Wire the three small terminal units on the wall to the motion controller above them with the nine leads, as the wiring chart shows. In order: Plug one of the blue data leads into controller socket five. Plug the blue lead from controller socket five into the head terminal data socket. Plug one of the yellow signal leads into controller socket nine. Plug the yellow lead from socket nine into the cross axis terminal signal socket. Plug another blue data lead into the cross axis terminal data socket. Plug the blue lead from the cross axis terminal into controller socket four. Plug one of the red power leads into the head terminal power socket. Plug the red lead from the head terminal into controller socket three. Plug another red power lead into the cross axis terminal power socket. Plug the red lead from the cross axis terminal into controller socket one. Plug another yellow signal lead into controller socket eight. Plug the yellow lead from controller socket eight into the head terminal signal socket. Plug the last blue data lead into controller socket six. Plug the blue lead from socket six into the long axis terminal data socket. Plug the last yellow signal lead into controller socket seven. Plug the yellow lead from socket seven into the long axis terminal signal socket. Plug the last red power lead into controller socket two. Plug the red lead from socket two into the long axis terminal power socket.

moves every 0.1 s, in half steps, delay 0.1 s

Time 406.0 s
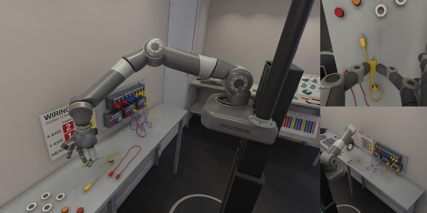C524 R423641408497600497416499555010t500481675i530601674m500515677r470603673e495522451

R547380550496508501500e558394564
R539374542493512502500e564402558
R530368530493514502500e567410542
R519362512493518502500e564418522
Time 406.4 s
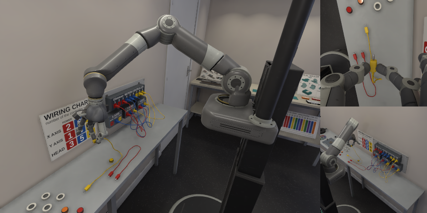C524 R432614417493600494421498562010t500481675i530601674m500515677r470603673e508498465

R506360494492522504500e558428508
R494360479492524504500
R489362469492524506500
R484362464491526508500
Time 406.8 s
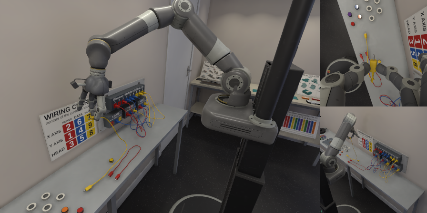C524 R433583416487599490433499574010t500481675i530601674m500515677r470603673e522480467

R484362464492526506500e536458473
R484362464491526508500e532464472
R485366468493528508500e535466469
R494362477495532509500e540464466
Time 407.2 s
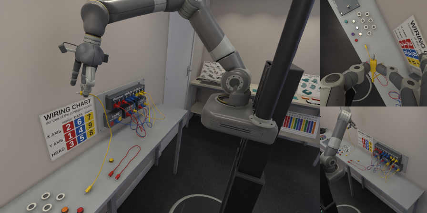C524 R429552408478597488450500586010t500481675i530601674m500515677r470603673e531470461

R504362493495536509500
R517364512497540510500
R528370530500544508500
R537376543500546508500
